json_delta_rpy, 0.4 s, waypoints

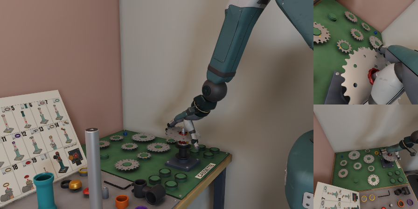R 523 -122 87, 5 3 -100, 94 -34 4, 96, tips 20 -34 110, 23 126 110, 4 121 116. Base. Camera 83 632 405, 58 -79 -20, -81 -59 -1

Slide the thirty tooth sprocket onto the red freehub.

{"arm": {"position": {"x": 2.7, "y": 3.0, "z": -5.6}, "rotation": {"roll": -0.2, "pitch": -0.4, "yaw": 0.6}, "thumb": {"thumb_x": -1.2, "thumb_y": -3.4, "thumb_z": -4.5}, "index": {"index_x": -1.1, "index_y": 2.0, "index_z": -2.3}, "middle": {"middle_x": 0.0, "middle_y": 6.0, "middle_z": -4.0}}}
